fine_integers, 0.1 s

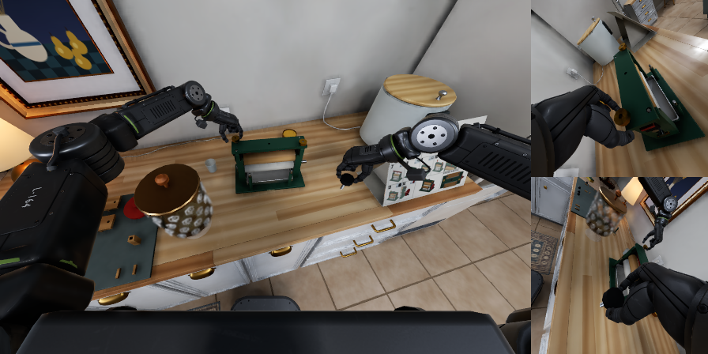R 434 -232 265, 0 0 -100, 40 92 0, 18, tips 12 18 104, 12 59 105, 6 38 53, -9 36 47, -19 35 43. L 652 122 225, 1 1 -100, -37 93 0, 23, tips 14 -17 104, 12 -69 106, 5 -38 54, -9 -36 47, -19 -35 43. Base. Head 0 52. Camera 131 -3 660, 61 0 -79, 0 -100 0
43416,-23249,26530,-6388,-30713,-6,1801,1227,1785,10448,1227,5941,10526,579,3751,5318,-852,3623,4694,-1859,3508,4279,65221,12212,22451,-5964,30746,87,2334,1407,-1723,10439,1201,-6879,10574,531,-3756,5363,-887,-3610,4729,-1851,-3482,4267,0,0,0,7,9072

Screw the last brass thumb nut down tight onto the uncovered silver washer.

43378,-23187,26568,-6389,-30721,7,323,1308,3180,10154,1475,4557,10149,578,3757,5375,-873,3571,4732,-1835,3503,4277,64301,13012,22468,-6367,30677,105,3986,1307,-323,10439,1301,-7879,10474,531,-3783,5811,-787,-3310,5129,-1851,-3382,4567,-14,-7,-1,5,9072
